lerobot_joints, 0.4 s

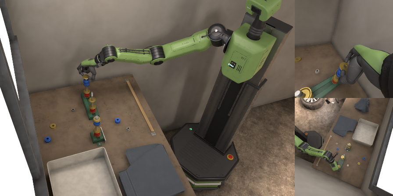R joints 50 39 57 -80 59, 618 -593 975, 23 1 -97, 19 -98 3, 16, tips 17 25 106, 17 68 108, 6 43 67, -10 41 60. Torso joints 687. Base. Camera 1371 327 2109, -57 -38 -73, -65 75 11
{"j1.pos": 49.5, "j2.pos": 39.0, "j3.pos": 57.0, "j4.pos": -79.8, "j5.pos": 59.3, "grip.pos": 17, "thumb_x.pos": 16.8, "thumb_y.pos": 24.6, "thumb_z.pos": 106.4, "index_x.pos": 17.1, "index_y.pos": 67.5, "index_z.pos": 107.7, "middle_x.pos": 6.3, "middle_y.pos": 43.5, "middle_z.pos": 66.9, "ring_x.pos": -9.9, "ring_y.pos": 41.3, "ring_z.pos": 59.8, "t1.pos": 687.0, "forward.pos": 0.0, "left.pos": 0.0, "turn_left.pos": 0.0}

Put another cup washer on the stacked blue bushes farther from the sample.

{"j1.pos": 48.4, "j2.pos": 38.8, "j3.pos": 56.6, "j4.pos": -78.1, "j5.pos": 59.5, "grip.pos": 1, "thumb_x.pos": 16.7, "thumb_y.pos": 27.0, "thumb_z.pos": 105.2, "index_x.pos": 17.2, "index_y.pos": 62.7, "index_z.pos": 106.1, "middle_x.pos": 6.2, "middle_y.pos": 43.4, "middle_z.pos": 67.3, "ring_x.pos": -9.9, "ring_y.pos": 41.3, "ring_z.pos": 59.7, "t1.pos": 687.0, "forward.pos": 0.0, "left.pos": 0.0, "turn_left.pos": 0.0}
